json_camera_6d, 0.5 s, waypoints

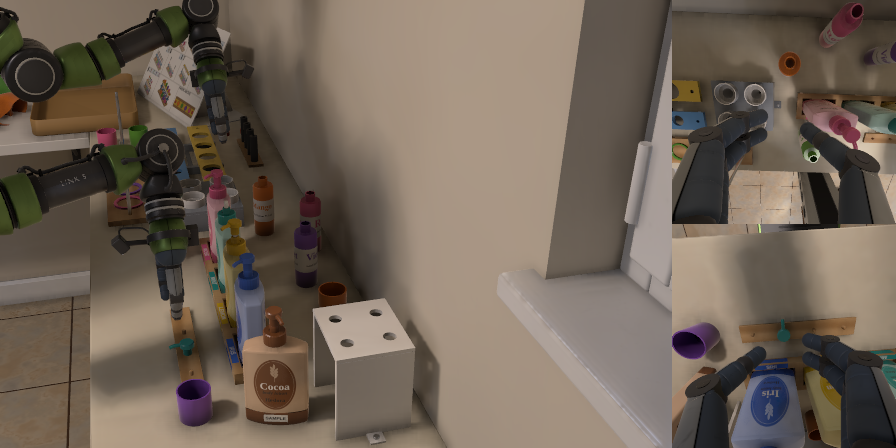R -262 124 1290, -2 87 49, -29 -47 83, 39, tips 0 -28 145, 12 28 146, -12 27 147. L -235 -191 1636, 9 88 48, 21 45 -87, 35, tips 0 27 145, 12 -26 146, -12 -26 147. Base. Camera 812, 0 -89 -45
{"right": {"position": [-0.262, 0.124, 1.290], "rotation": [-0.957, 0.126, -0.263, -0.291, -0.475, 0.831], "gripper": 0.039, "thumb": [0.000, -0.028, 0.145], "index": [0.012, 0.028, 0.146], "middle": [-0.012, 0.027, 0.147]}, "left": {"position": [-0.235, -0.191, 1.636], "rotation": [0.973, -0.180, 0.144, 0.211, 0.449, -0.868], "gripper": 0.035, "thumb": [0.000, 0.027, 0.145], "index": [0.012, -0.026, 0.146], "middle": [-0.012, -0.026, 0.147]}, "base": [0.000, 0.000, 0.000]}

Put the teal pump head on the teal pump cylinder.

{"right": {"position": [-0.249, 0.162, 1.313], "rotation": [-0.972, 0.104, -0.209, -0.233, -0.480, 0.845], "gripper": 0.040, "thumb": [0.000, -0.028, 0.145], "index": [0.012, 0.028, 0.146], "middle": [-0.012, 0.028, 0.147]}, "left": {"position": [-0.235, -0.191, 1.636], "rotation": [0.973, -0.180, 0.144, 0.211, 0.449, -0.868], "gripper": 0.035, "thumb": [0.000, 0.026, 0.145], "index": [0.012, -0.026, 0.146], "middle": [-0.012, -0.026, 0.147]}, "base": [0.000, 0.000, 0.000]}
